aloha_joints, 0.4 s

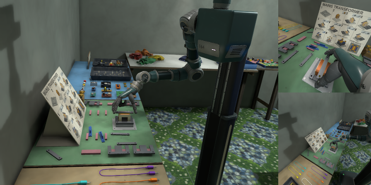R joints -29 14 18 113 45 -46 4, 366 -255 80, 16 42 -89, 96 -27 5, 96, tips 15 -12 123, 24 106 124, 6 106 125, -10 40 66, -21 39 60. Torso joints 869. Base. Camera 897 803 644, -47 -81 -35, -88 48 7
[-0.506, 0.250, 0.310, 1.967, 0.782, -0.806, 0.064, 1.00, 0.015, -0.012, 0.123, 0.024, 0.106, 0.124, 0.006, 0.106, 0.125, -0.010, 0.040, 0.066, -0.021, 0.039, 0.060, 0.869, 0.000, 0.000, 0.000]

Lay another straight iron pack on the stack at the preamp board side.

[-0.506, 0.249, 0.311, 1.967, 0.782, -0.807, 0.064, 0.89, 0.015, -0.003, 0.125, 0.024, 0.096, 0.126, 0.006, 0.100, 0.125, -0.010, 0.040, 0.066, -0.021, 0.039, 0.060, 0.869, 0.000, 0.000, 0.000]
